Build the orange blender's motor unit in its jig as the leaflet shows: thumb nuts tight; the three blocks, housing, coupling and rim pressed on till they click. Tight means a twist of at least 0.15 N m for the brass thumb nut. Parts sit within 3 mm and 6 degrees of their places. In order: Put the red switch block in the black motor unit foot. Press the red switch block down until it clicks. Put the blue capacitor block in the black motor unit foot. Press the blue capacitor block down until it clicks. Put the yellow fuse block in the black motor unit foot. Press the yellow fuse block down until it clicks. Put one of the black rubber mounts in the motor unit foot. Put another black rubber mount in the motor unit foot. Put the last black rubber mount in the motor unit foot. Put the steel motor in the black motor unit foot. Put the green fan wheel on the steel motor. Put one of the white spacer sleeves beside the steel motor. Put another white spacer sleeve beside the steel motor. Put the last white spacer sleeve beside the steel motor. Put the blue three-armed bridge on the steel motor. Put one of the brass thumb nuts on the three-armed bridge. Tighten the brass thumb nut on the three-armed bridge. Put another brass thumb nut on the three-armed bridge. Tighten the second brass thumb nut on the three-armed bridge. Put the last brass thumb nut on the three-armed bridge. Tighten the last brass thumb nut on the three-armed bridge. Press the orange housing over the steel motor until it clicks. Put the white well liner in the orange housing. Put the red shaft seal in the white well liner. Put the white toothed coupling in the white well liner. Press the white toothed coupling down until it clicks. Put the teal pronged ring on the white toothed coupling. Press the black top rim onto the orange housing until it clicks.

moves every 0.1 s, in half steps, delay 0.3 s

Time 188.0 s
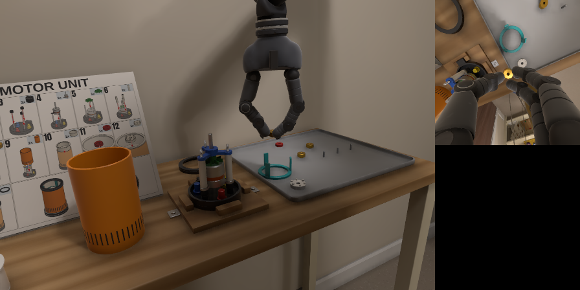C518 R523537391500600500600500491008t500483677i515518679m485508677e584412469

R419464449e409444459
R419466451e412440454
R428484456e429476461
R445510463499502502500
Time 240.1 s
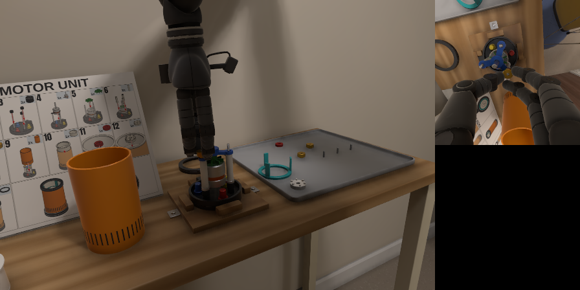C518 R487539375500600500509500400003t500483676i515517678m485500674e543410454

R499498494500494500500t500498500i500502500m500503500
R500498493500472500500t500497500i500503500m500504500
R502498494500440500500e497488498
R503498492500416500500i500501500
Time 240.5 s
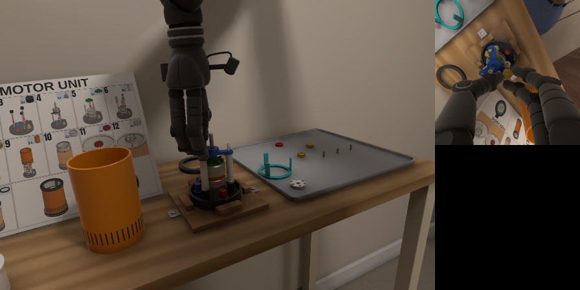C518 R487539375500600500481500402006t500481676i515518678m485501674e545412455

R501498491500408500500m500502501
R500496493500406500500m500508502e492480494
R503498492500406500500m500509502
R506498492500406500500t500501500m500511502e495480496
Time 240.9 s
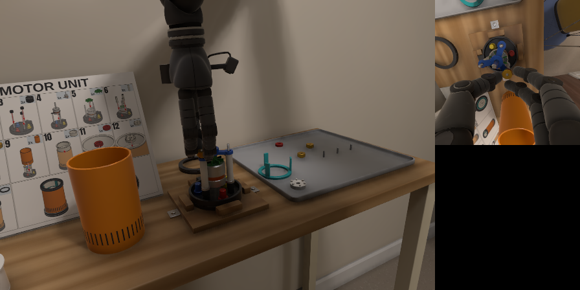C518 R487540374500600500521500402012t500478676i515520678m485504674e543410454

R505496494500408500500m500508502e497478498
R505498496500414500500t500500501m500506502e502480501
R505498496498432499500t500503501i500495500m500499502
R502496497500462500500t500504501m500498501
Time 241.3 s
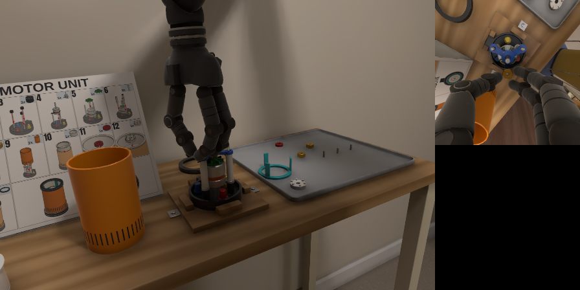C518 R488539373500600501586500449016t500479676i515520678m485514676e541405453

R501498498500492500500t500502499i500498499m500499499
R500498497500514500500t500512495i500491496m500492496
R497498498500538500500t500522489i500483492m500485493
R497498498500566500500t500524488i500481492m500483493e511514508
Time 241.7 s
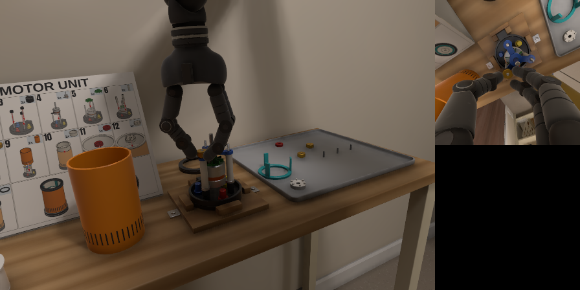C518 R489539373500600500599500488014t500481677i515518679m485516678e540402452

R497498498500588500500t500517492i500483493m500492497
R497498500502594501500t500511495i500485494m500502501
R497496500503594500500t500511495i500483494m500503502e510522507
R497496500501596498500t500513494i500482493m500501501
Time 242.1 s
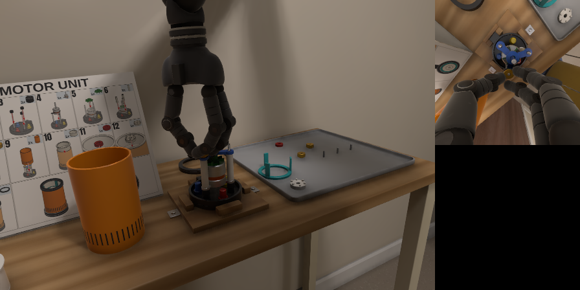C518 R488540373500600500588500452002t500486674i515519678m485501671e541404453

R497498500500596500500t500512495i500483494m500500501
R500500503502590501500t500513494i500483493m500499499
R503500502502584501500t500512495i500484494e510512507
R506500502501560498500t500505498i500494498
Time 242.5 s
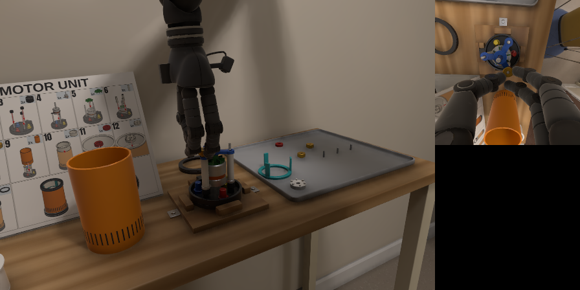C518 R487539374500600500533500406003t500486674i515518678m485503673e542409454

R506500499501530498500t500499500i500501500m500501500
R506500495500502500500t500497501i500503501m500502501
R506498495500482500500t500496500i500504500m500503501
R505500494500454500500
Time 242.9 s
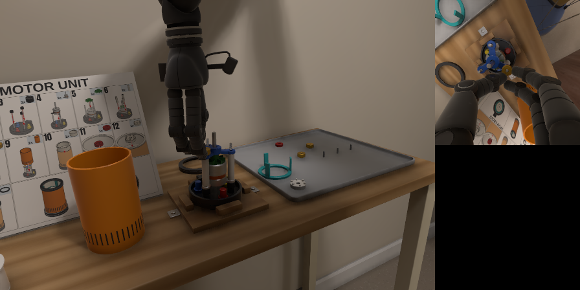C518 R486539375500600500481500402000t500487674i515517677m485503672e544411455

R503500492500422500500t500499500e492488494
R503498490500408500500i500499500m500501500e490480493
R503496490500404500500e492482494
R504496491500404500500t500502499e494482495
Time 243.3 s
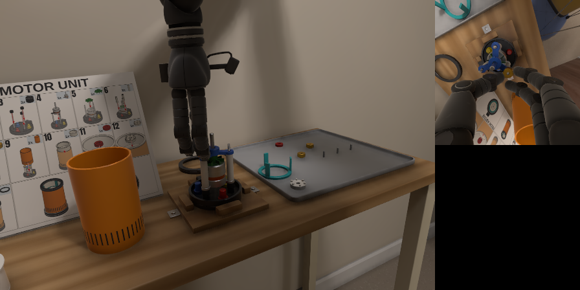C518 R487540375500600500504500400009t500482675i515521678m485506673e544411455

R505498494500406500500t500503499e495482496
R506500492498408499500t500503499e498482499
R506496495498412499500e498482496
R506498495500422500500t500504498e502486501
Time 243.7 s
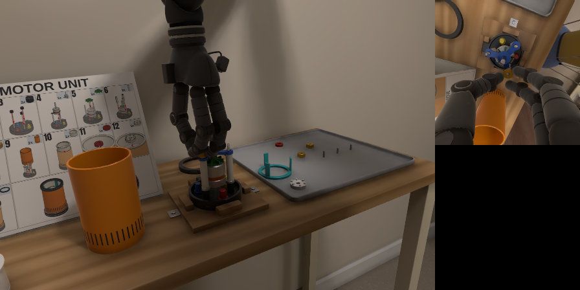C518 R488539374500600500570500429010t500481675i515520678m485506673e542406453

R505498496500450500500
R502498497500478500500t500504498
hold
R501496498t500504499
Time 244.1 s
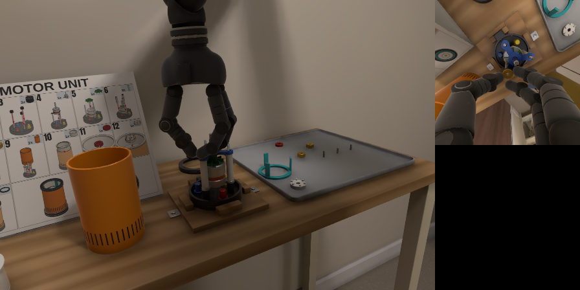C518 R489539373500600500599500483009t500482675i515520678m485506673e540402452

R501496498500500500500
Ri500499500
hold
R502498497500504500500t500501499i500502500m500506501
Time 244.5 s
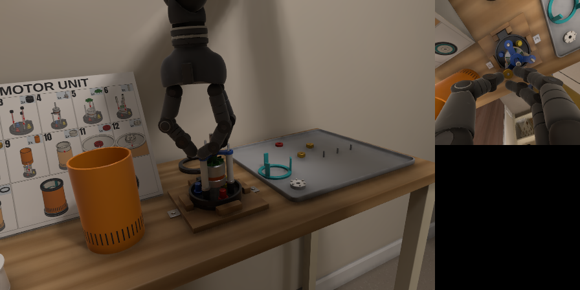C518 R489539373500600500599500489009t500482674i515520678m485506673e540402452

R501498498500512500500t500498500i500503500m500512503
R500500500500522500500t500496501m500513504
R499500502500534500500t500495501m500510503
R499500504501542498500t500494502m500506502
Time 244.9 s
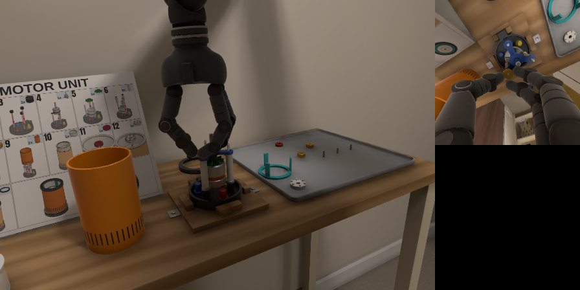C518 R489539373500600500599500488011t500482675i515520678m485509674e540402452

R499500504503550500500t500497501m500504501e508510506
R497500500502554501500
R497500500500550500500
R498500503500544500500
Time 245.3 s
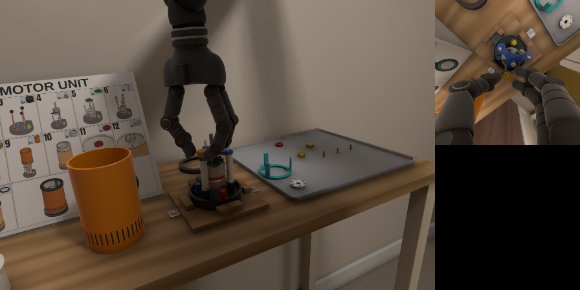C518 R489540374500600500592500461024t500476676i515523678m485521677e542404453

R499500502500534500500e506506502
R500500500500524500500
R498498499501512498500
hold
